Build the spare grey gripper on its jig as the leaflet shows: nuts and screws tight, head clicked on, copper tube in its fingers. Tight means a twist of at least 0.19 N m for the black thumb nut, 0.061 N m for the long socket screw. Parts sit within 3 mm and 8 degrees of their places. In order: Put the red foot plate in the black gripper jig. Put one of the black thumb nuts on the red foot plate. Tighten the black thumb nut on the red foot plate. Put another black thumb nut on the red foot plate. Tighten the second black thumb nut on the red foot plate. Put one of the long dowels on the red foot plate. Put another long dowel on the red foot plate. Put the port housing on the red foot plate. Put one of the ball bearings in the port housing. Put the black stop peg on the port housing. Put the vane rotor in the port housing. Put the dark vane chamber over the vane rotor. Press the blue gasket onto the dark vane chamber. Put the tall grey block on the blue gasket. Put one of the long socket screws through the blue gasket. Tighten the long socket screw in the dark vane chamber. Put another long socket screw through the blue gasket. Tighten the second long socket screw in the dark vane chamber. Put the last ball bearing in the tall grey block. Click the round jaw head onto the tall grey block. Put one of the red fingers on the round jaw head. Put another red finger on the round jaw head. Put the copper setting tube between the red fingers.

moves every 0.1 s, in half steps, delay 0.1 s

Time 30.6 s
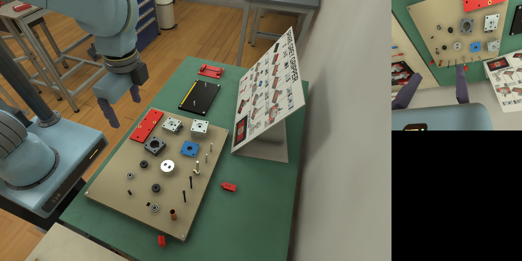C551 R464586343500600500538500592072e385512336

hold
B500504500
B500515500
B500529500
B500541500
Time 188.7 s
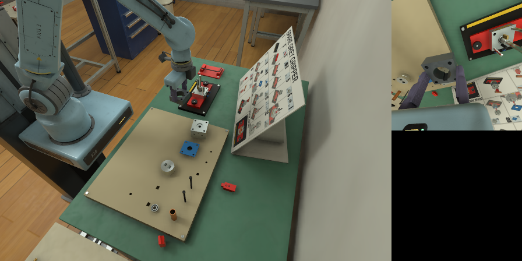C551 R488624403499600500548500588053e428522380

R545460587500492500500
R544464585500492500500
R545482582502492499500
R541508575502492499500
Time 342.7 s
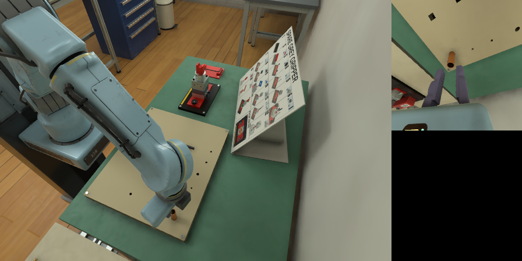C551 R485637302499600501560500580024e430537336

hold
hold
R498520501499500498500
R496538499
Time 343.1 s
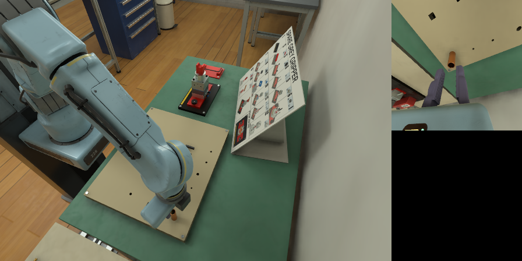C551 R485637301499600500560500580024e430537336

R497538497
R499526498
R499514498
R500506500
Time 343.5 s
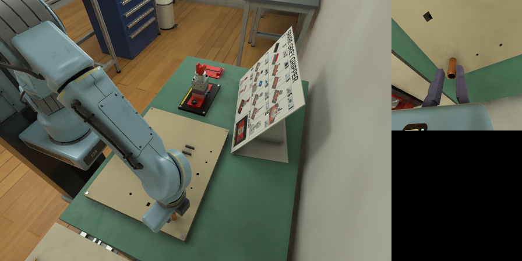C551 R484644301500600500560500580024e432540334

hold
hold
R500500500500500500476
hold
hold
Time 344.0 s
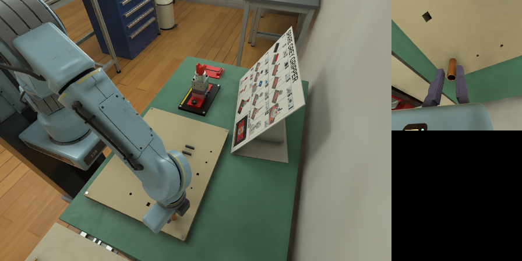C551 R484645301500600500560500580021e432540334

hold
hold
hold
R500468500
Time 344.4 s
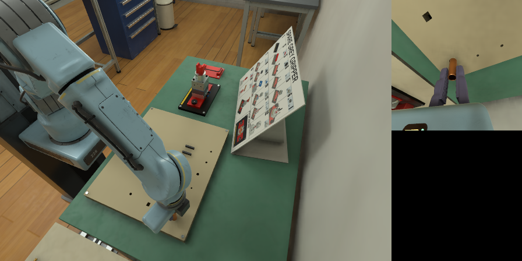C551 R484645301500600500560500580015e432540334

R500438506501502502500
R498426534507512510500
R500436565518522520500
R501454594526530526500
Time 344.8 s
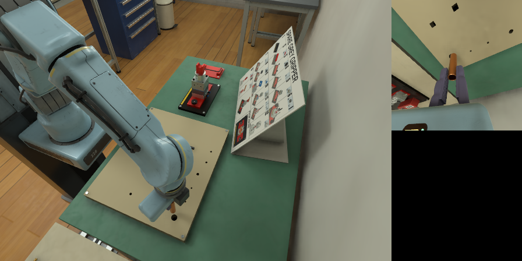C551 R484632306495600504565500576015e430535338

R500474611532536530500
R501482616538540530500
R502484618542540527500e513508502
R504482618542538523500e508506498
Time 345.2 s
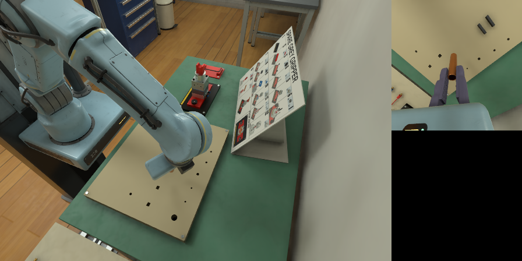C551 R484626330479592532584500555015e433534344

R506482617544538520500
R506480619545540518500
R506480619546540515500
R508478619547540511500
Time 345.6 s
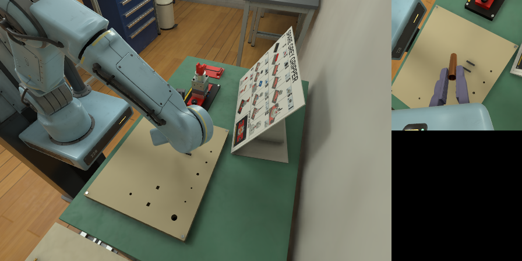C551 R485621355481574565596500528015e434535345

R510478618548540509500
R511478614549540504500
R512478611548540500500
R512476611547540496500
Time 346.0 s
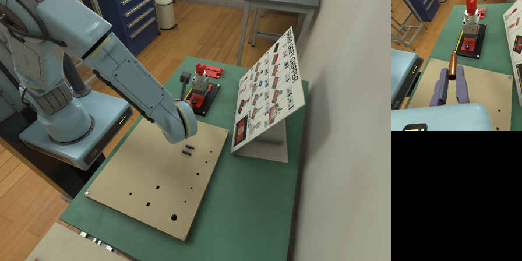C551 R487617381501545589600500499015e433533346

R510476612548540492500
R510478603545538491500
R511482593539536490500
R507494565527526492500
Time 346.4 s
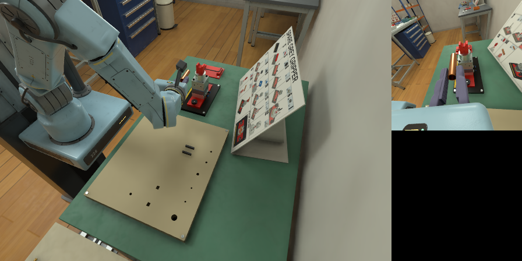C551 R490611404529512595596501471015e434534348

R503504537517514493500
R501504518510508497500
R500502508
hold
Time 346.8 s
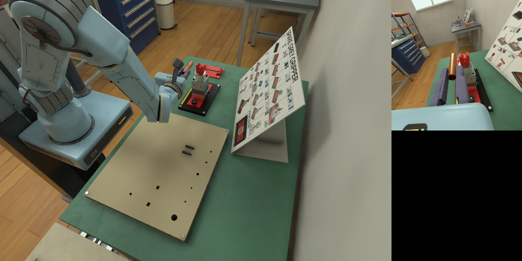C551 R490611412539500592592501461015e439537348

hold
hold
hold
R517498516502500499500
R535498533
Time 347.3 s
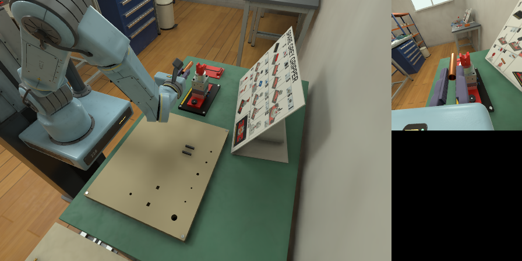C551 R490611412539500592592501461015e439537349

R547500545502500501500
R547500546504500501500
R536506535
R521512521502500501500
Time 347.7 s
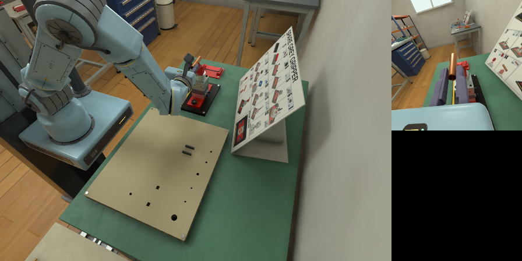C551 R499611421539498592592502461015e445540354

R509518508
R501522502
R499514498
hold
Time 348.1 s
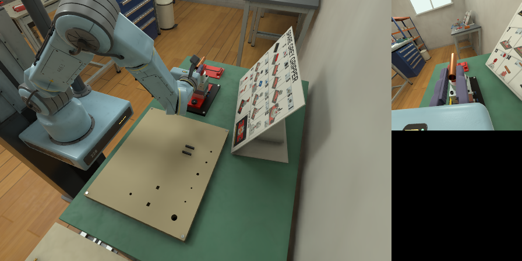C551 R502615424539497592592503461015e450544354

R500502500
hold
hold
R499502498
hold
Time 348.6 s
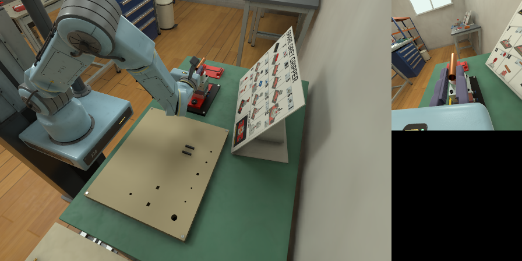C551 R502615423539497592592503461015e450545354

R499502498
hold
hold
R498502499498500501514
R498502499498500501507
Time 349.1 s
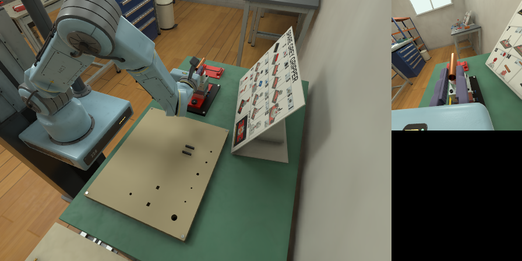C551 R502615423539497592592503461015e450545354

hold
hold
R502500499
R504500499
R501500489
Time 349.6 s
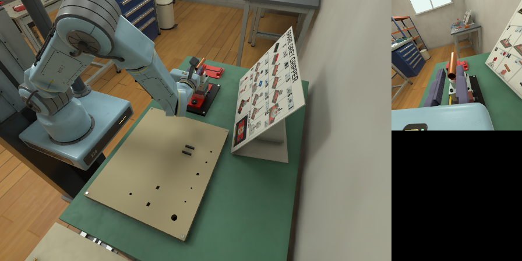C551 R502615423539497592592503461022e450545354

R492500473
R480496462500500500540
R472486456500500500540
R470474455500500500540
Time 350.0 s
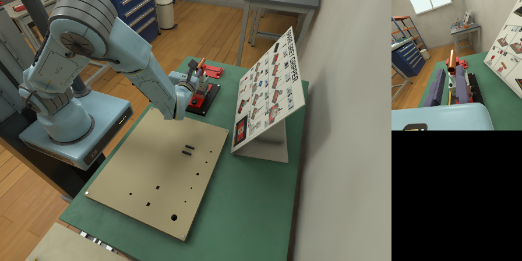C551 R500615418539497592592503461025e448544351

R467466458500500500537
R471468465
R479478477
R488488487
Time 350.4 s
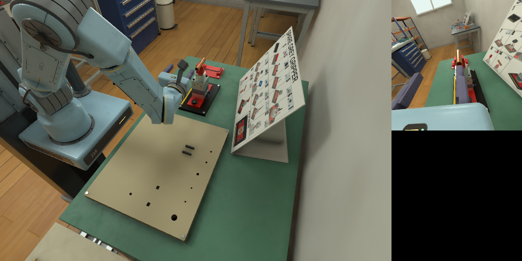C551 R493609409539498592592503461072e439537347

R494494495
hold
hold
hold
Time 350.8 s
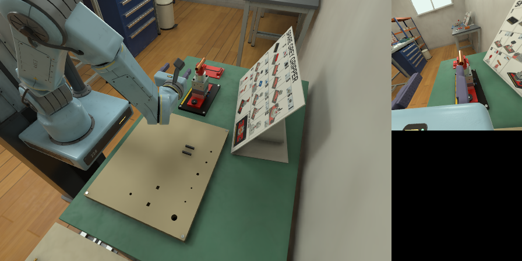C551 R491607407539498592592503461072e436535347

hold
hold
hold
hold
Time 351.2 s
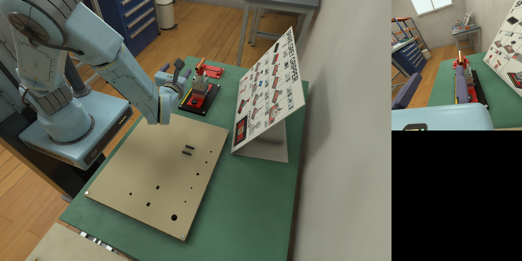C551 R492607407539498592592503461072e436536347

hold
hold
hold
hold
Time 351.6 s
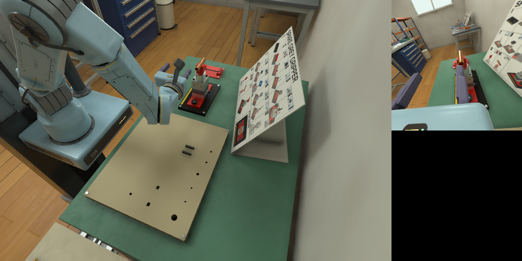C551 R492607407539498592592503461072e436536347

done
